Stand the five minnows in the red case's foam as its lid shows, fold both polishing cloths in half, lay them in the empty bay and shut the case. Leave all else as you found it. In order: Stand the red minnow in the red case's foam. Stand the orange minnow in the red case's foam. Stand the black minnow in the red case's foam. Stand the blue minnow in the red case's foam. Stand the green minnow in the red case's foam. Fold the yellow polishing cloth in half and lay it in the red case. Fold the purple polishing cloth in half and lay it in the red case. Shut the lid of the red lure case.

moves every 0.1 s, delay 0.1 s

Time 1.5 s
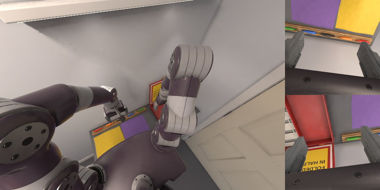C553 R534657337500600500412500453094e531538303 L463637310500600501411501454094e451535259

hold
hold
hold
R498502499e500503500 L498502498e500503500
R498508499e500509500 L498508499e500509500
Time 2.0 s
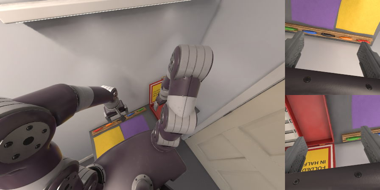C553 R534657337500600500412500453094e530538303 L463637309500600501411500454094e449535258

R499514499e500515500 L499515499e500516500
R500520499e500520501 L500521499e500520501
R500526499e501523504 L500525499e501522503
R500525499e501524504 L500525499e501522503
R499522499e500522502 L499523499e500522501
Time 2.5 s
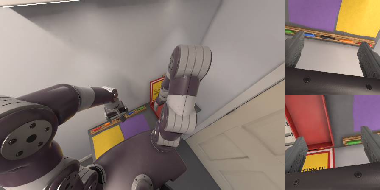C553 R534659337500600499412499453094e530539305 L463639309500600501411500454094e450535260

R499520499e500521499 L499520499e500521499
R499520499e500521499 L499520499e500521499
R500520499e500521499 L499520498e500521500
R500520499e500521500 L499521499e500521500
R500519499e500520499 L500520499e500521499
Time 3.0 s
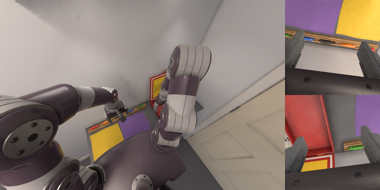C553 R534659337500600499412500453094e530538305 L463639309500600501411500454094e450534260

R499520499e500521500 L500521499e500522499
R499520499e500521499 L499520499e500521499
R499521498e500522499 L499520499e500521500
R500520499e500521500 L500520499e500521500
R500517500e500519497 L500517499e500521498
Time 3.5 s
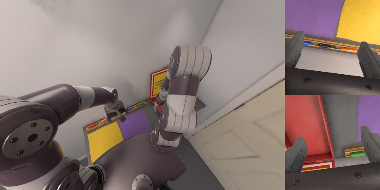C553 R534659337500600499412500453094e530539305 L463639310500600501411500454094e450535260

R499512499e499516494 L499512499e499517495
Re499508495 L499505499
hold
hold
hold
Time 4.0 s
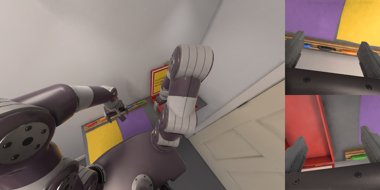C553 R534657337500600500412500453094e530538303 L463637310500600501411500454094e450535259

hold
R489501502500496500493 L490501496500495500495
R476503506500491500477 L477502492500490500484
R460505510500484500500 L462503488500483500500
R448506514500479500485 L450503486500478500488
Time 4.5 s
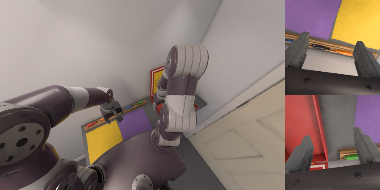C553 R525658340500600499418500443071e526539306 L454638307500600501419501442078e446534256

R440507515501476500500 L443504483500474500500
R437507513501476501488 L441505482500472501489
R436508509501476502500 L441505480499472501500
R435509505501476502492 L442505477499472501492
R435509501501477501500 L444505473499471501500
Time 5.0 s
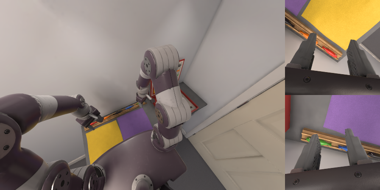C553 R497662346501600500446501416036e513543312 L428640299502600500451501413047e440533252

R435509496501478501496 L446505469499471502494
R436509490502479502500 L448506465499471502500
R437510485502479502500 L451506461499470502500
R438510481502480502500 L455506457499470502500
R439510479502482502500 L458506455499471502500
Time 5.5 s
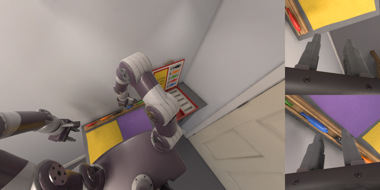C553 R461668341501600503485504401032e490553312 L398644280501600501507501400041e430534248

R440510477503482502500 L462506454499473501500
R441510476503482502500 L467506456499476501497
R440510476502483502500 L476504464498481502497
R440510476502483501500 L484503475498486502500
R441510477502482501500 L492501487
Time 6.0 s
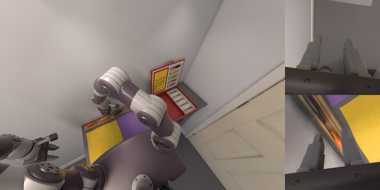C553 R430674329499600508516508402032e473563306 L383647261501600501545500411038e423535244

R441510477502482502500 L498499495499498501500
R443510477502483502500
R447509478502484502500
R458507482502487501500
R472504488501491501500
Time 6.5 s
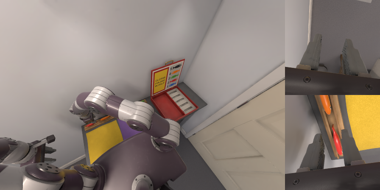C553 R404679319496599510541511410032e460576299 L382647259500600500546500411038e423535244

R486502494
R495500498
hold
hold
hold
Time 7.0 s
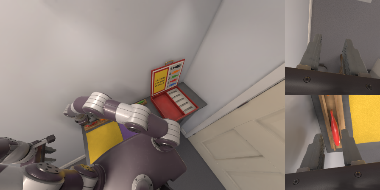C553 R399681317495599510546512412032e457582297 L382647259500600500546500411038e423535244

hold
hold
R502498500
L502498499
hold
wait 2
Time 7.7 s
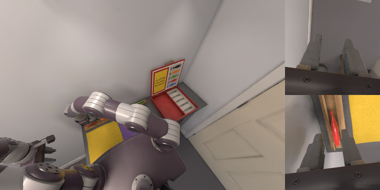C553 R399680317495599510546512412032e457582297 L382647259500600500546500411038e423535243

R499509498501500501493
R497518497
R496523497500500501497
R496521499
R498519500
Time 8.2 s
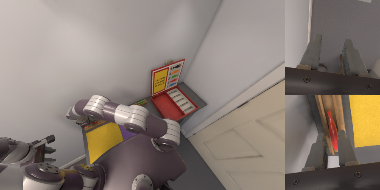C553 R397689316494599511546512412022e454589297 L382647259500600500546500411038e423535244

R500514501
R501507500
hold
hold
R501499500
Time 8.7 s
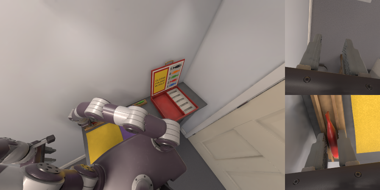C553 R397693316494599511546512412022e453592297 L382647259500600500546500411038e423535243

R501499500500500500494
hold
R501499499500500500494
hold
R501499500500500500496
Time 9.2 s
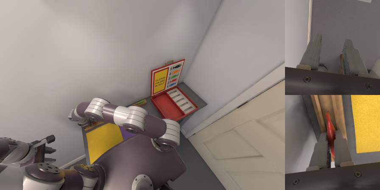C553 R396693316494599511546512412013e453592297 L382647259500600500546500411038e423535243

hold
R502499500500500500496
R502499499501500500504
hold
hold
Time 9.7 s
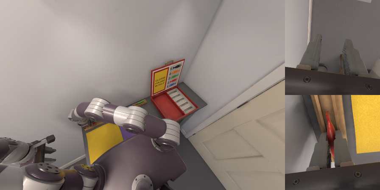C553 R397693316494599512546513412013e453592297 L382647259500600500546500411038e423535243

R501499500
R501497500
R503488499
R509477498499503500500
R527472500496512500500
R548474504494521499500
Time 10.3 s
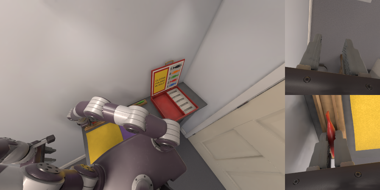C553 R399687316494599511543512410013e457583297 L383647259500600500546500411038e423535243

R561478509493527498500 L502499500
R566483512492530497500
R566488515493532497500
R566491518495532498500
R566494520498532499500
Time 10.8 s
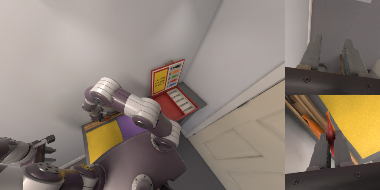C553 R430678322498600501493501400013e473564305 L382647259500600500546500411038e422535243

R566497522499531499500
R566498524499531498500
R565498524500531498500
R565498524500532499500
R566499524500532499500
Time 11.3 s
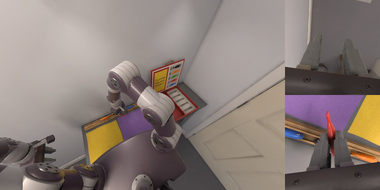C553 R463676334499600499441499419013e490556314 L382647259500600500546500411038e422535243

R566499525500532499500
R566498525501532498500
R565498524501531498500e536494519 Le500501500
R566499523500531498500
R566499520500531499500
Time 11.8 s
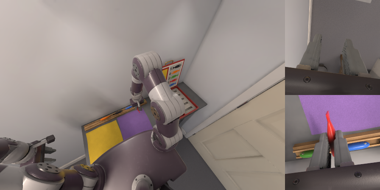C553 R496676346499600499407498464013e510553324 L382647259500600500546500411038e422535243

R568500518500532499500
R569501513500532498500
R569501510500532498500
R569502507500532498500
R570503505500531498500
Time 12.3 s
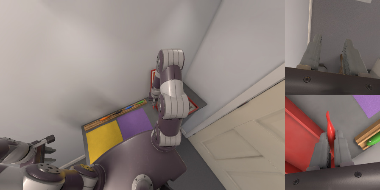C553 R530676354498600499402498520013e532554328 L382647259500600500546500411038e422535243

R570503504500531498500
R569503504500531498500
R569503504500532498500
R569503504500531498500
R566504505500528498500
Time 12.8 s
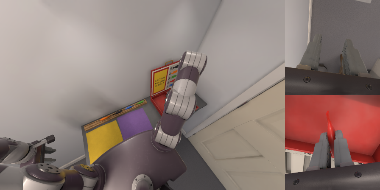C553 R565678357499600500428499569013e554559328 L382647259500600500546500411038e422535243

R561505507500524499500
R553509510500517499500
R544511513500509499500
R534512513500504498500
R525510511
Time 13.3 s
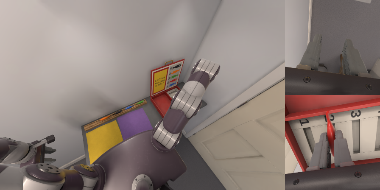C553 R592683362499600499453500588013e568570330 L382647259500600500546500411038e421535243

R514506506
hold
hold
hold
hold
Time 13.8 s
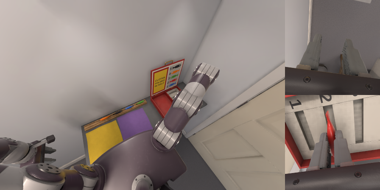C553 R597685364500600500453500588013e569572331 L382647259500600500546500411038e422535243

hold
R499499499
R498499499
hold
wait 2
R501507500
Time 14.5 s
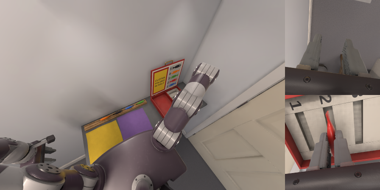C553 R596685364500600500453500588013e569572331 L382647259500600500546500411038e422535243

R502515500
R502517499
R501513499
R499510499501501500500
R498507499
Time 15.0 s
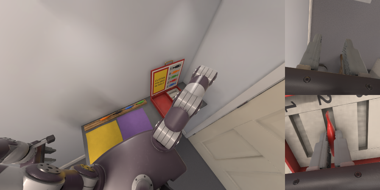C553 R597693364500600500454500589013e571578332 L382647259500600500546500411038e422535243

R498504498
R499501498500500500514
R499499499500500500511
hold
hold
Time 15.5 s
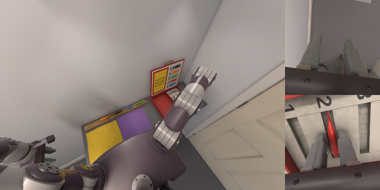C553 R597694364500600500454500589024e572579333 L382647259500600500546500411038e422535243

hold
R500499499
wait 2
R499487499
R495475497500500500506
R480469490
R463470483500500500504
R448478482
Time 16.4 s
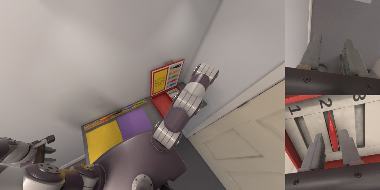C553 R593686363500600500454500589030e568571330 L382647259500600500546500411038e421535243

R438486485
R434492489
R433494492
R432495493
R432495494
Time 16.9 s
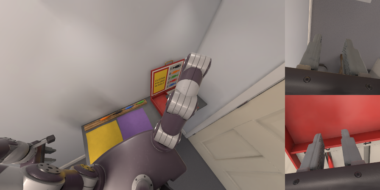C553 R559678356501600500454500589032e545556328 L382647259500600500546500411038e422535243

R432495494
R432496493
R432496493
R433496492
R432497489
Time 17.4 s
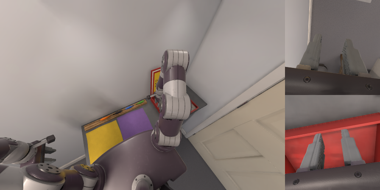C553 R528676353501600500454501589032e528553327 L382647259500600500546500411038e422535243

R432499486
R434500483
R434501480
R435502479
R435503478499499502500
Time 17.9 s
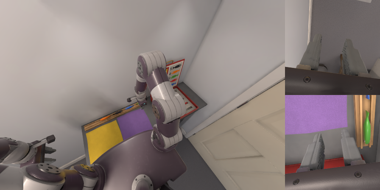C553 R491676345502600500454501589032e501554320 L382647259500600500546500411038e422535243

R435502478
R435502478
R434503479501500502500
R435504481502500503500
R435505483502500504500
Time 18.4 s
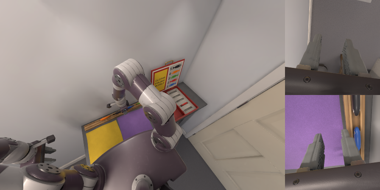C553 R457678335501600501453499589032e482560312 L382647259500600500546500411038e422535243

R435505486503500504500
R436505488505500504500
R439506489505500504500
R451505491504500504500
R467503495503500503500
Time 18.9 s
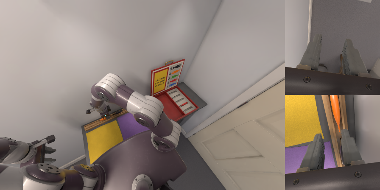C553 R428681329497600508454492588032e469569306 L382647259500600500546500411038e423535243

R484501498502499503500
R495499499501499502500
hold
hold
hold
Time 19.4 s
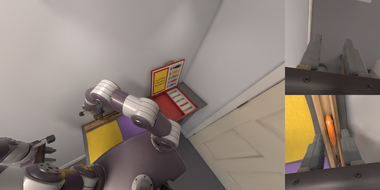C553 R418682327495599511453488588032e465572304 L382647259500600500546500411038e423535243

hold
R502500500
R503500500
hold
hold
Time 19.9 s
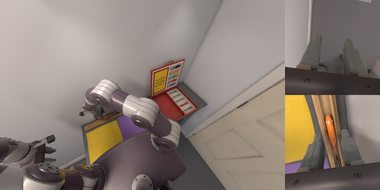C553 R419682327494599511453488588032e466572304 L382647259500600500546500411038e423535243

hold
R505506501500500500493
R509514503
R509518503500501500497
R506518503
R503515502
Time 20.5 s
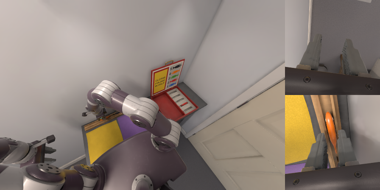C553 R421688329495599510454488588022e465576306 L382647259500600500546500411038e423535243

R501512501
R501506500
R502502500
hold
hold
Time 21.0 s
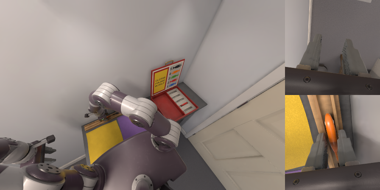C553 R422693329495599511454488588022e464579307 L382647259500600500546500411038e423535243

R501499500500500500494
hold
R501499500500500500494
hold
R501499499500500501495
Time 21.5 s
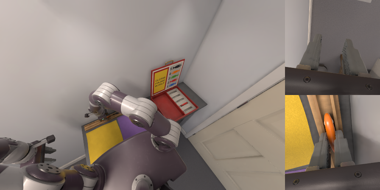C553 R422693329495599510454488588013e464579307 L382647259500600500546500411038e423535243

hold
hold
hold
R503488499
R509477498500500499500
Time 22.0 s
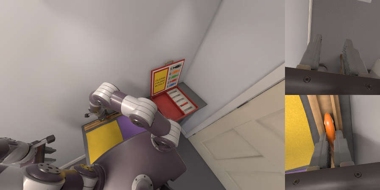C553 R422691329494599511454488588012e464578306 L382647259500600500546500411038e423535243

R527472500498500498500
R546475504495500497500
R559480508494500497500
R564484511494500496500
R565488514495500496500
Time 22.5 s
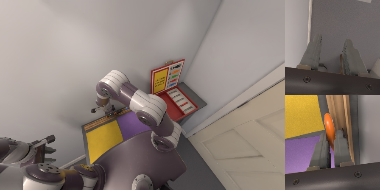C553 R444680332497600504454495589012e478563310 L382647259500600500546500411038e422535243

R564491518497500497500e530481518 Le500501500
R564494521
R563496524499500498500
R563497526
R563497526
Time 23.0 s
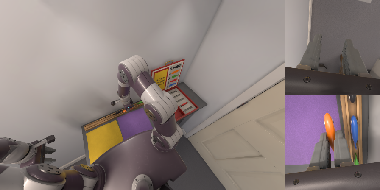C553 R476676343499600500454500589012e496555320 L382647259500600500546500411038e422536243

R562497526
R563497526
R563498525
R563498525
R563499525
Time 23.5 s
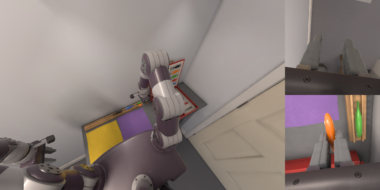C553 R507675357499600500454500589012e516554328 L382647259500600500546500411038e422536243

R563500524
R563501523
R563502523
R564503523
R564503523
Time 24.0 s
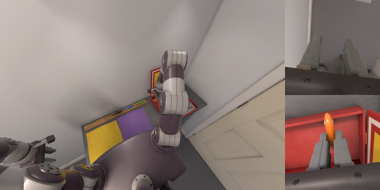C553 R539676369499600500454500589012e535558334 L382647259500600500546500411038e422536243

R563502522
R563502523
R559504522
R554506521
R547510519
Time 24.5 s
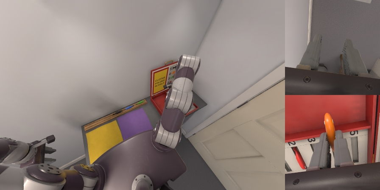C553 R570679381499600500454500589012e552568338 L382647259500600500546500411038e422536243

R539512517
R531512514
R523510510
R513506505
R505501502501500499500
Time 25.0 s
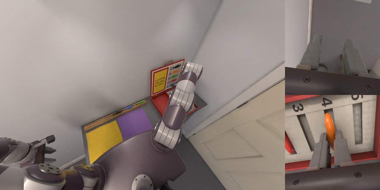C553 R584685388499600500454500589012e560580342 L382647259500600500546500411038e422536243

hold
hold
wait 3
R499498499
hold
hold
